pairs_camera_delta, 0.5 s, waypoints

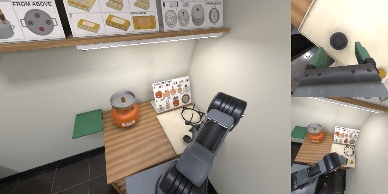R 349 297 821, -31 64 71, 32 -63 71, 80. Base. Camera 842, 0 -75 -66

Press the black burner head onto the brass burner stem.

position x=-10 y=+18 z=+18 | base forward=+0 left=+0 turn_left=+0.0
